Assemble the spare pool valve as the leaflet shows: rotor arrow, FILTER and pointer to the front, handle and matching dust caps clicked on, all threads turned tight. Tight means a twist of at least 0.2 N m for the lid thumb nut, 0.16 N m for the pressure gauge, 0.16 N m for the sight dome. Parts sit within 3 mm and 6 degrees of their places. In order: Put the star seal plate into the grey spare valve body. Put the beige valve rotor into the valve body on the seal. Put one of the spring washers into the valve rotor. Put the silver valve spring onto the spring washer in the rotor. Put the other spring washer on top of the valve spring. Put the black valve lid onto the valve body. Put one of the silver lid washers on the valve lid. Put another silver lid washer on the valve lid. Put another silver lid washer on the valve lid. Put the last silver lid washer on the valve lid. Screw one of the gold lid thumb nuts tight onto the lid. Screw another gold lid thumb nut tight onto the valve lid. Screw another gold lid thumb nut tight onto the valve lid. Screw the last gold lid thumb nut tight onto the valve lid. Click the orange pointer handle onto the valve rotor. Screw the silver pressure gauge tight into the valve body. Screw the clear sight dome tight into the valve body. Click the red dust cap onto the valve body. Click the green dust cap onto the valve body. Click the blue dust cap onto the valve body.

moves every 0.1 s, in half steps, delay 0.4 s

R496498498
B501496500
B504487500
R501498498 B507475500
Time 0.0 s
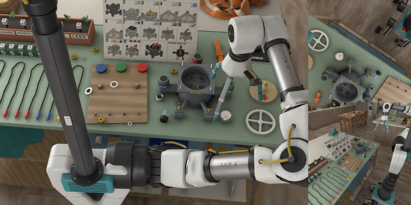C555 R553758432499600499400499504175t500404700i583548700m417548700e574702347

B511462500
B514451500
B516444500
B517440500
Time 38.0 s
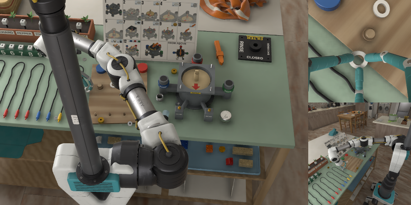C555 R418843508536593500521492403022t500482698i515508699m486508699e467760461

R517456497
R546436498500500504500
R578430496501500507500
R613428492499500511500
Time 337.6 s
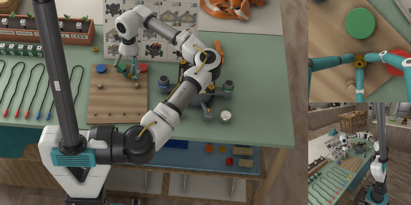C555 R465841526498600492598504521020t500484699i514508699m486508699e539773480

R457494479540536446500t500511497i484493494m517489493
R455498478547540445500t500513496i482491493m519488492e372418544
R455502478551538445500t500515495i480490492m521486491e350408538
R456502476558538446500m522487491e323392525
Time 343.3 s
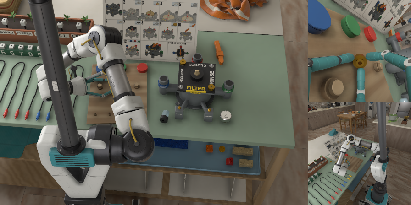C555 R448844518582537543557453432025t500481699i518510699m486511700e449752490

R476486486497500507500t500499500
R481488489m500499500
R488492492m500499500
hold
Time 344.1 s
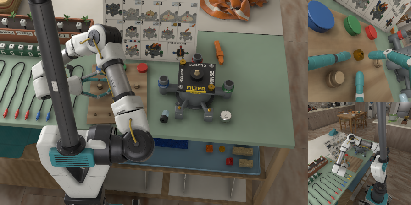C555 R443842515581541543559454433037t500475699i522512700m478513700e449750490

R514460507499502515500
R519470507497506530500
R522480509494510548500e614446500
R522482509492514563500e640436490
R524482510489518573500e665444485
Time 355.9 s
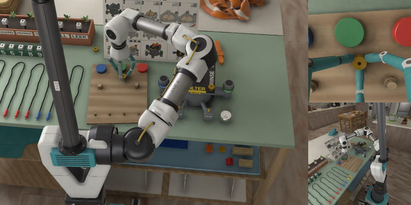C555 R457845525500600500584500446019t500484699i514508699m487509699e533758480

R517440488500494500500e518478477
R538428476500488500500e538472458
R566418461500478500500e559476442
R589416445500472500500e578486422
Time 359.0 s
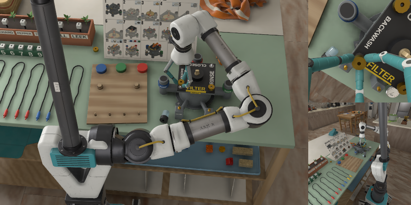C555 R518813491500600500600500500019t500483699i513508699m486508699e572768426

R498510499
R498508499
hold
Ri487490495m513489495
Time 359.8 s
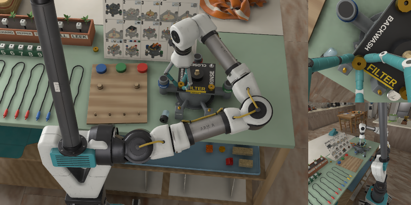C555 R519816491500600500600500500020t500483699i514508699m486508699e572770425

Rt500499500i501501500m499501500
R498502495t500498500i501501500m499501500
R507500481i501500500m499500500
R515496469
R512494484
R505496512t500502499i499499499
R502496541e492484521
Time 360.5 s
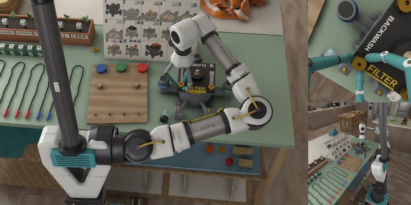C555 R519817489500600500600500500025t500480699i516510699m484509699e572770424

R502498555e490480531
R491498531t500506499e493484519
R474498498t500507498
R451496474t500502500m499500500
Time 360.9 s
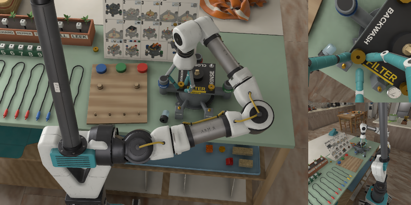C555 R520817490500600500600500501027t500476700i516509699m484509699e573771424

R444496468t500499500i501501500
R471496473
R509496478m502491498
R541496471m501498499
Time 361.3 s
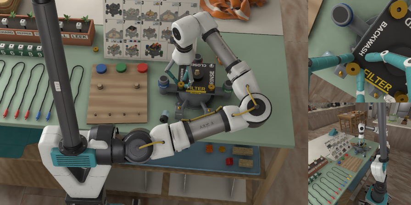C555 R518817493500600500600500500026t500483698i516509699m485516700e572768426

R549498468i497501500
R532498489m500501501
R513500520i489502499
R501498549i495500499m500501500
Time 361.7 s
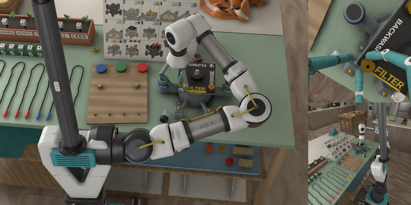C555 R516816489500600500600500500028t500481699i522505699m483508699e572769424

R500498560i499500500
R491498533i502500500
R474498498t500506499e496492509
R453498473t500501500e497490501
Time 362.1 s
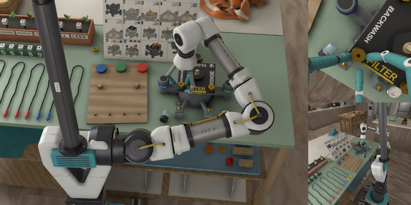C555 R520816491500600500600500501028t500476700i515510699m483509699e573771423

R446496469
R473496473
R509496478m502491499
R539498470m501498500
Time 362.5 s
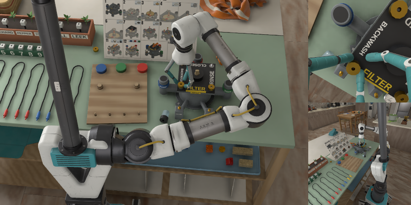C555 R518817493500600500600500500027t500481699i517510699m484516699e572768427

R547498467
R532498489m500501500
R513498520i490502499m500501500
R501498549t500499500
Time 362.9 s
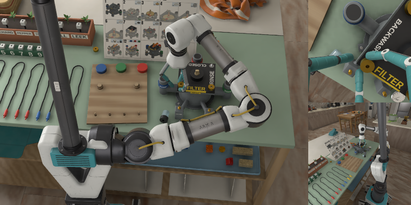C555 R517816488500600500600500500030t500481699i524507700m483509699e572769424

R500498560i499500500
R490498535i501500500
R474498498t500506499
R451496472t500501500i501500500
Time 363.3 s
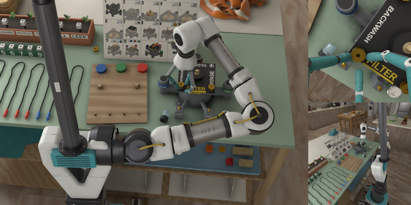C555 R520816489499600500600501501029t500476700i516510699m483509699e573770423

R446496469
R473498473
R509498478m502492499
R539498470m501498500
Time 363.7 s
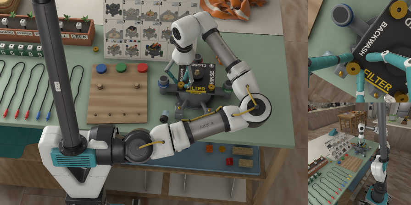C555 R518817493500600500600500500028t500481699i517510699m484516700e572769427

R548498465m501500500
R533498487m500501500e506512470
R513498520i490503499
R502498550
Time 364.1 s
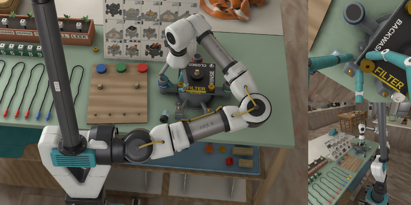C555 R517816488500600500600500500030t500480699i525507700m482509699e572770425

R500498560i500499500
R491500533
R472498498t500506499
R451496474t500501500i501500500
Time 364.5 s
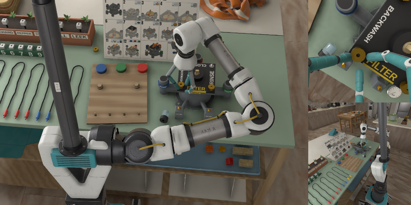C555 R520816490499600500600501501030t500476700i516511699m482510699e573770423

R445496471
R473498473
R510498476m502492499
R540498468t500499500m501498500
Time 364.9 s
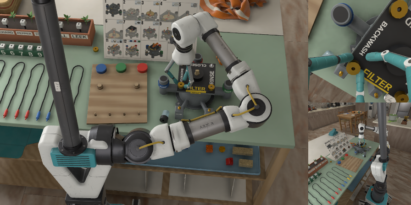C555 R518817493500600500600500500029t500481699i517510699m483516700e572768426

R547498467m501500500
R532498489m500501500
R513498520i490503499m500501500
R499496544
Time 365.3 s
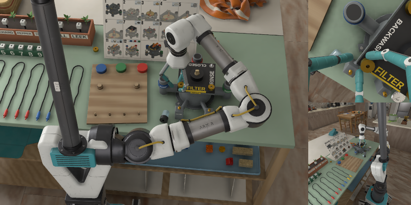C555 R516817489500600500600500500030t500480699i523505700m482509699e572770424

R495498547i499500500
R490498522t500504499i501500500
R485498490t500505499
R484496479t500504500
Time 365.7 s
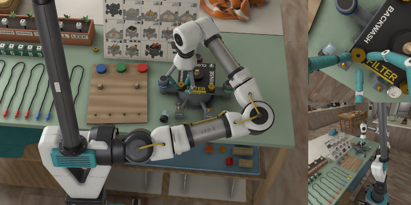C555 R520816489500600500600501500030t500476700i517510699m482510699e573771423

R489496481
Rt500501500
Rt500499500
Rt500498500
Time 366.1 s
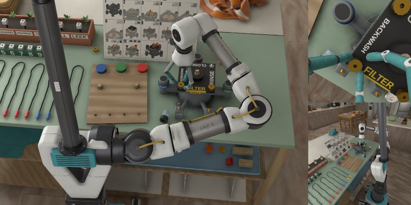C555 R519817491500600500600500500028t500480699i517510699m482510699e572770425

hold
R503498490
R512498475
R514496476
R510496498e501502489
R504496529e496488513
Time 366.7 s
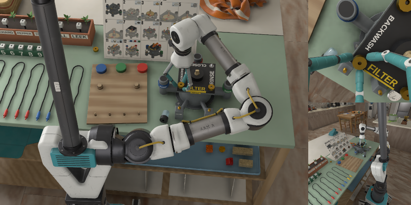C555 R518817490500600500600500500028t500480699i517510699m482510699e572770425

R503498553e490478529
R496498545t500504499
R482498514t500506499
R461498483
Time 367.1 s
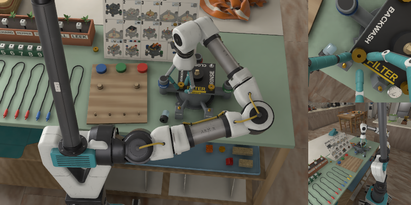C555 R520816489500600500600500500030t500476700i518511699m482510699e573771423

R445498471t500500501
R456498472t500499500
R490498475m500492499
R527496473m502495499
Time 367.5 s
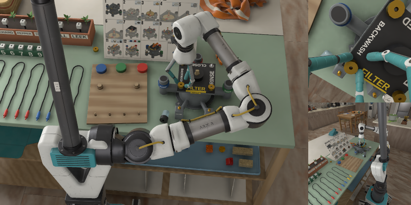C555 R520817494500600500600500500028t500481699i518511699m483511699e572768426

R548496465m501499500
R543498476m501501500
R522498504i492503499
R504498538i493500499
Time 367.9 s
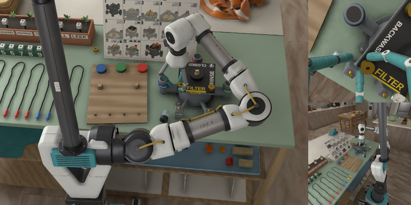C555 R515817490500600500600500500029t500480699i519509699m482510699e572769425

R501498558i498500500
R496498549i500499500
R482498514t500505499i501500500
R461498483i501500500e496488503
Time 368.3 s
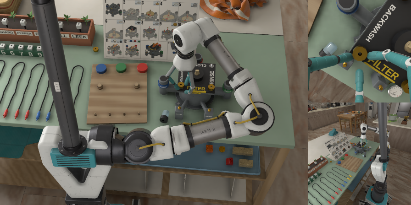C555 R521816488499600500600501501029t500477700i517511699m483510699e573771422

R443496470e495486506
R458496473m498496500
R492498476
R527498473m502495499
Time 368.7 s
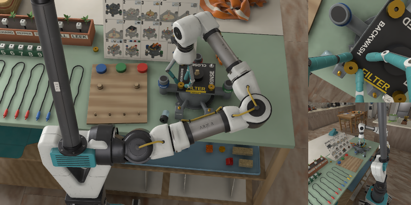C555 R520817494500600500600500500028t500480699i517510699m483511699e572769426

R548498465m501499500
R541498475m501500500
R522498504i492503499
R504498538i493500499
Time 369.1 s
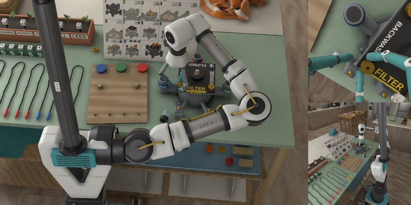C555 R516816489500600500600500500029t500480699i521507700m482510699e572768425

R501498558i499500500
R496498549
R483498516
R461498483t500503499
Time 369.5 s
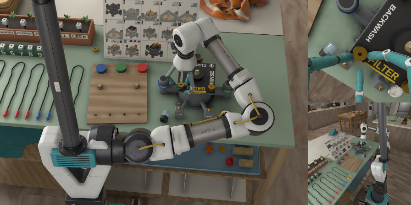C555 R521816487499600500600501500028t500479699i518511699m482510699e573771422

R443496470
R456496472t500499500
R492496476
R527498473m502495499
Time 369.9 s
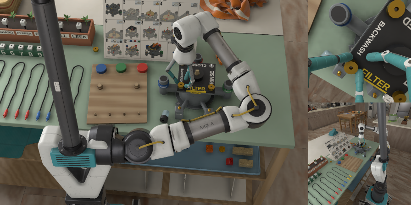C555 R519817493500600500600500500028t500480699i517511699m484514700e572769427

R548498465m500499500
R541498475
R522498504i492503499m500501500e502502487
R504498533i493500499
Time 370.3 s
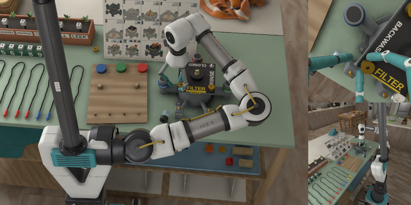C555 R515816490500600500600500500029t500479699i519509700m482510700e572769425

R496498549i499500500
R491498536t500503500
R487498505i501499500
R484498483t500505499
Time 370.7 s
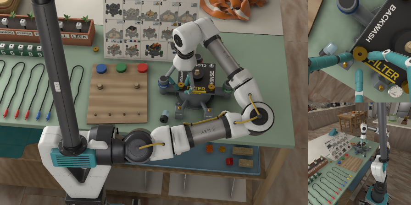C555 R521817488499600500600501500029t500479699i518511700m482510699e573771422

R485496480
hold
Rt500499500
hold
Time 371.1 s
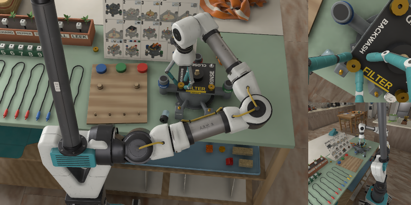C555 R519817492500600500600500500028t500479700i517510700m482510699e572769425

hold
Rt500504500i496497500m504498500
R499498497
Rt500504500i496498500m504498500
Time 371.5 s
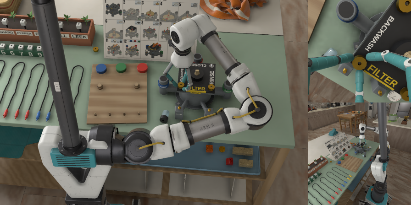C555 R518817491500600500600500500028t500480699i517510700m482510699e572769425

Rt500504499i494497498m506497498
Rt500514495i481489492m518489492
Rt500524490i469483485m530483486
R497496496500524500500t500527489i466481483m532481484
R497496496500568500500i467481483
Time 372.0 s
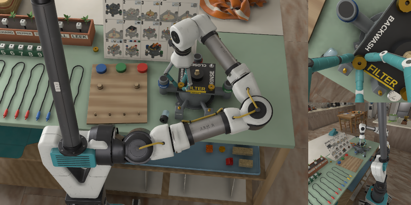C555 R518817490500600500600500500020t500484699i514508699m486508699e572769424

R499496497500610500500t500525490i468480483m530480484
R498496499500634500500e501496494
R498496499500642500500
R496496498500644500500
R496496498500632500500
R498496499500610500500m529479485
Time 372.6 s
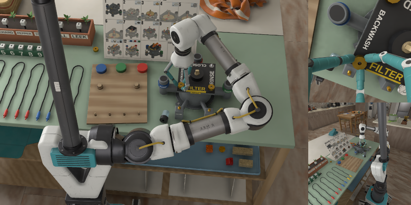C555 R518817490500600500593500462018t500484698i513508699m487509698e572769425

R499496497500588500500
R499496497500576500500
R499496497500572500500
R498496499500570500500e501498494
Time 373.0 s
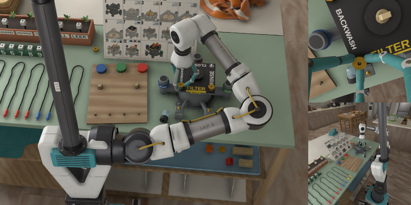C555 R518817490500600499539499408018t500484698i513508699m487509698e572769425

R498496499500570500500
R498494499500570500500
R498496499500570500500
R499496497500570500500i469479484m530478484
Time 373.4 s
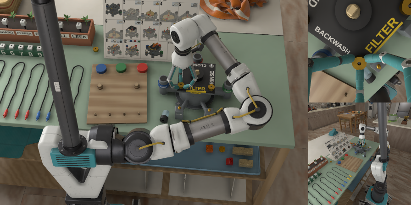C555 R518817490500600499495499400018t500484698i513508699m487508699e572769424

R499496497500570500500
R499496497500570500500
R498496499500570500500
R499494497500570500500e502498492
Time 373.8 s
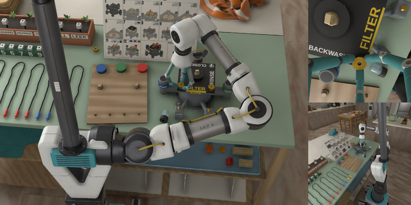C555 R518817490500600499457499410018t500485698i513508699m487508699e572768424

R499494497501570498500
R499494497501570498500
R499496497500570500500
R499496497500570500500
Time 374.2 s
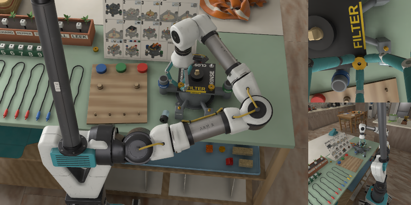C555 R518817490499600499425499434018t500485698i513508699m487508699e572768424

R499496497500570500500
R499494497500570500500i469479484m529477484
R499494497500570500500
R499494497500570500500e500498496
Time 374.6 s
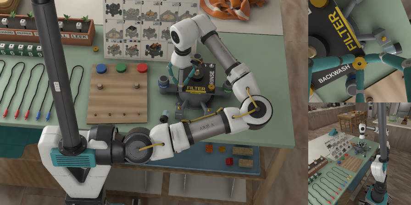C555 R518817490499600500404499473018t500485698i513508699m487509699e572768424

R499496497500570500500m527475485
R497494496500570500500
R498494495500570500500i466482484m525473485
R498496495500570500500
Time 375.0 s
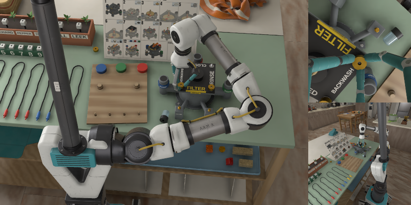C555 R518817491499600500400499507018t500485698i514507699m488510699e572768424

R496496494500560500500i463486483m524477486
R496496494500542500500m526481486
R496496494500524500500
R496496494500514500500
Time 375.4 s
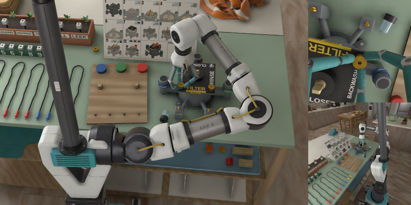C555 R519817491499600500413499550018t500485698i517504699m487504698e572768424

R495496493500510500500i462487482
R494496495500508500500
R494496495500506500500t501524490i461488482
hold
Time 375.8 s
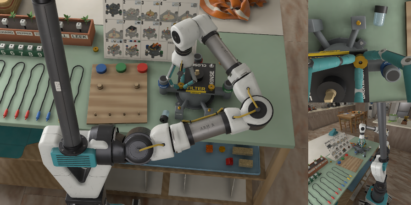C555 R519817491499600500424499565018t500485698i517504699m488506698e572768423

hold
Rt501524491i460489482
R496496498
hold
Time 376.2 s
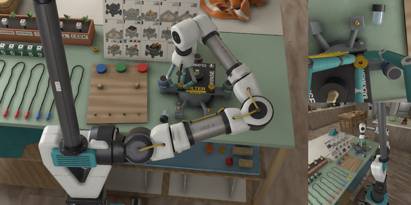C555 R519817491499600501427499568018t500485698i517504699m488506698e572768423

hold
Rt501524491i459490482m525481487
hold
Rt501514495i475492491m516488493
Rt500502499i495499499m503498499
R495494497t500499500i501500500m499500500
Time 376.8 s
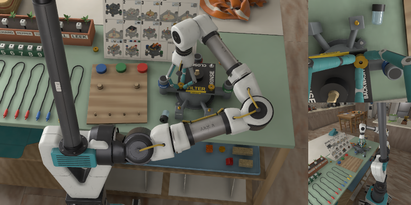C555 R519817491499600500427499568018t500485698i518505700m488506698e572768423

R495494496t500499500i501501500m498500500
R495492496t500499500i501502500m498500500
R497492496t500499500i501502500m498500500
R495484496t500494500i503504500m494504500
R490468493t500492501i502504500m494504500
R474456490500494500500t500495501i501504500
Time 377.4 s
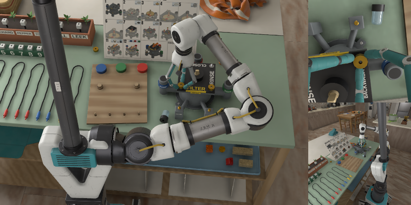C555 R519816491499600500427499569024t500482698i520506700m485507699e572768424

R442452492500482500500t500499501
R408456502501466498500i499502500
R376466522501452498500e460432578
R359476543500444500500m500501501e442426601
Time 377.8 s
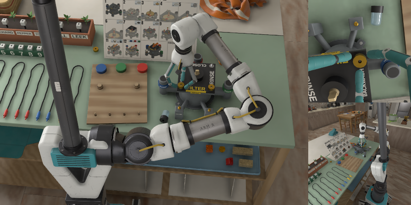C555 R517813490499600500427499568036t500475699i522510700m480511699e572766424

R354486562500442500500e429424610
R355492574500440500500
R358496582500440500500
R360500587502438501500
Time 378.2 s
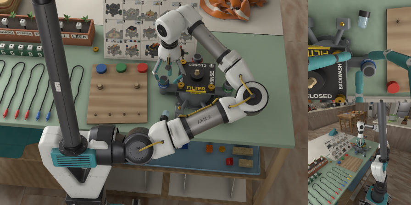C555 R501807493500600501413500550036t500476699i521512700m479512699e565756436

R364504592502440501500
R367506595502438501500
R370510597502440501500
R371512600502440501500e386502593
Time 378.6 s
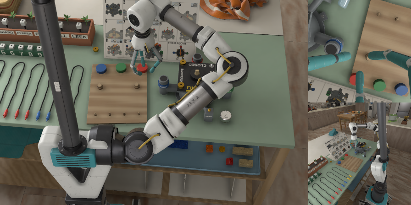C555 R475806508500600500401500513036t500476699i521512700m479512700e550745457

R376516604502440501500e379510588
R379516608502440501500e371514582
R382520610502438501500
R387522614502440501500
